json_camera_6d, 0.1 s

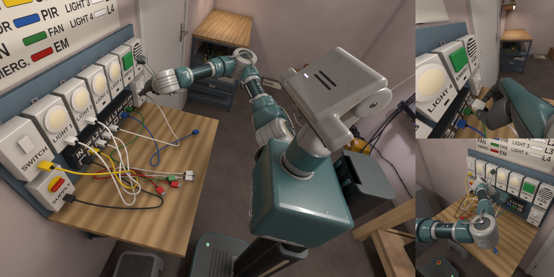R -270 -195 818, -75 37 55, 19 -68 71, 7, tips 18 32 124, 15 63 125, 7 45 62, -10 43 56, -22 42 51. Base. Camera 738, 15 -69 -71
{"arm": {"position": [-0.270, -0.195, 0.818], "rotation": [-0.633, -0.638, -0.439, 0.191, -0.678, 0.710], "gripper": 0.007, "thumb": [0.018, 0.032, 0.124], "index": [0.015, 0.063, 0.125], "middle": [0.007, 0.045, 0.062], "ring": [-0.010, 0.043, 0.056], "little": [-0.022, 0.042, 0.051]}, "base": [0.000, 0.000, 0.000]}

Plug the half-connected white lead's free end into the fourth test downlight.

{"arm": {"position": [-0.315, -0.197, 0.816], "rotation": [-0.646, -0.574, -0.503, 0.071, -0.701, 0.709], "gripper": 0.000, "thumb": [0.019, 0.065, 0.108], "index": [0.022, 0.030, 0.109], "middle": [0.007, 0.045, 0.062], "ring": [-0.010, 0.044, 0.055], "little": [-0.021, 0.041, 0.052]}, "base": [0.000, 0.000, 0.000]}
